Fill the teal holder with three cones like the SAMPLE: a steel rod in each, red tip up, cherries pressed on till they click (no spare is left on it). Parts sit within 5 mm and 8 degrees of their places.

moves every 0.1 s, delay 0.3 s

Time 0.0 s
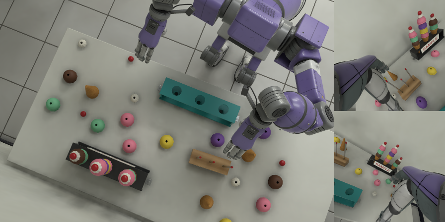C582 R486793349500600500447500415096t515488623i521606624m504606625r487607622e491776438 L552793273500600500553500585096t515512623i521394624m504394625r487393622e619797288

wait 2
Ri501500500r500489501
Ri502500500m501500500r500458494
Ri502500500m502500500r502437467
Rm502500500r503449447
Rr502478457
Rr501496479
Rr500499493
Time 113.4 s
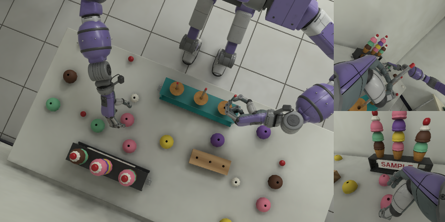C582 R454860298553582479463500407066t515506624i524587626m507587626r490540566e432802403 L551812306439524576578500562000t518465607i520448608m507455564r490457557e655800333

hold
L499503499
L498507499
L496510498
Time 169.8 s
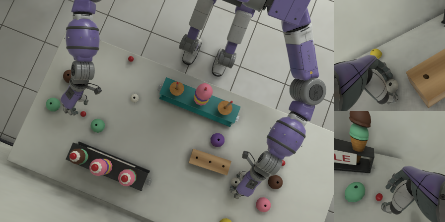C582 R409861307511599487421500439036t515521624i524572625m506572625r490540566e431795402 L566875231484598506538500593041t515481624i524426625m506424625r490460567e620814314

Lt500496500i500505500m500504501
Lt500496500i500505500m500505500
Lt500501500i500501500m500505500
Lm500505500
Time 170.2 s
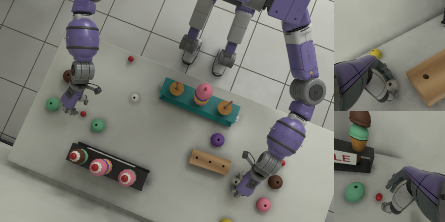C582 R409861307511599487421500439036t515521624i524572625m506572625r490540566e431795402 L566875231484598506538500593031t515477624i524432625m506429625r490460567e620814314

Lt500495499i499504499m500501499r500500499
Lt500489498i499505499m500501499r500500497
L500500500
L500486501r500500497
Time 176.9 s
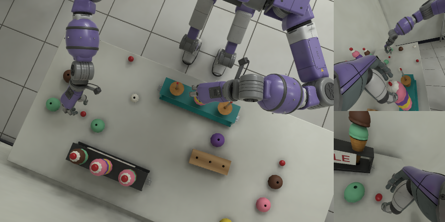C582 R408861307511599487421500439036t515521624i524572625m506572625r490540566e431795401 L529800313497599517599500515042t515482625i524425625m506425625r490460566e619789307

R500500500 L541511461505481502500
L540517461505481501500e537504521
L539518462504481502500e534503522
L539521463504481502500e531503522
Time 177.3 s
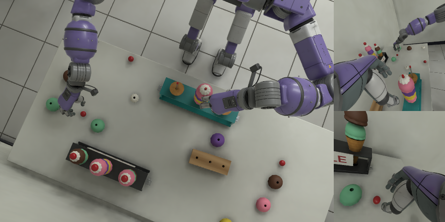C582 R406861306511599487421500439036t515521624i524572625m506572625r490540566e431796400 L539794302493597521595500531062t515491625i524414626m507414625r490460566e628787310

L538522465504482503500e528503522
L537524466504482503500
L536526466503482503500
L535528467503482503500
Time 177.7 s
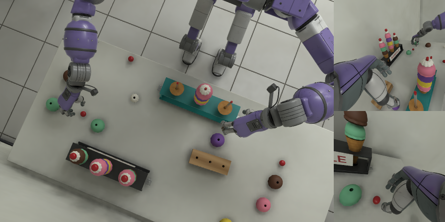C582 R406862306511599487421500439036t515521624i524572625m506572625r490540566e431796400 L555802286483596524583500556065t515493625i524413625m506413625r490460566e642789319

L535530468503481504500
L535531468503481504500
L534533469502481504500
L533534470502482504500
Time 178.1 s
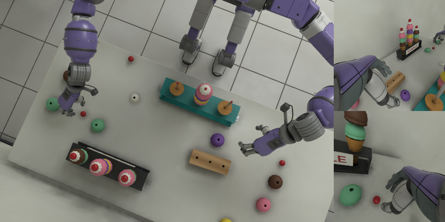C582 R406861306511599487421500439036t515521624i524572625m506572625r490540566e431796400 L569812272473593524566500575065t515493625i524413625m506412625r490460566e651790327

L532535471502481504500
L532536472501481504500
L532537472501481505500
L531538472500481505500
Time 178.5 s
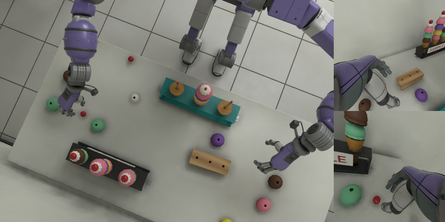C582 R406861306511599487421500439036t515521624i524572625m506572625r490540566e431796400 L583826258461590519543499590065t515493625i524413625m506412625r490460566e655792332

L529539473500481505500e496509497
L529540474500481505500
L527538475499482505500
L524535478499484504500
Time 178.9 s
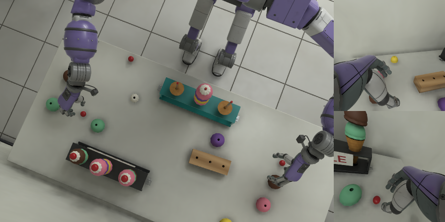C582 R406861306511599487421500439036t515521624i524572625m506572625r490540566e431796400 L596841246451586509517499598065t515493625i524413625m506412625r490460566e656795333

L517526483500488503500
L509515490500493501500
hold
hold
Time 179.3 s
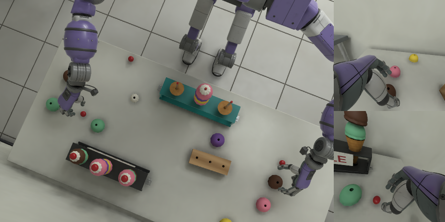C582 R406861306511599487421500439036t515521624i524572625m506572625r490540566e431796400 L607857235444583496492500600066t515493625i524413625m506412625r490460566e653801332

hold
L500500500
R501502500
R503510497
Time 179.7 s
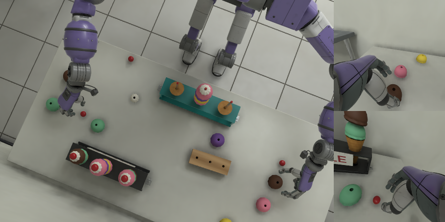C582 R406861306511599487421500439036t515521624i524572625m506572625r490540566e431796400 L610860232443582492486499599066t515493625i524413625m506412625r490460566e651803331

R505520494
R505523493
R505522494499500500500
R504518495
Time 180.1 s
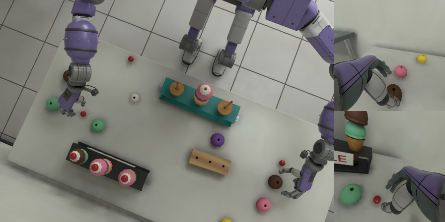C582 R406863305511599486421500439036t515521624i524572625m506572625r490540566e431797399 L610860232443582492486500599066t515493625i524413625m506412625r490460566e651803331

R504515496
R502509497
hold
hold
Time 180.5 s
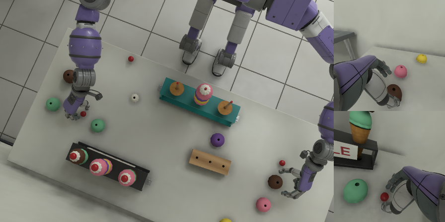C582 R408872303511598486421500438036t515521624i524572625m506572625r490540566e434801396 L610860232444582492486500599066t515493625i524413625m506412625r490460566e651803331

Rt500503500i500498500m500498500
Rt500505500i500495500m500496500
hold
Rt500504500i500495500m501496500
Rt500504500i500495500m501496500
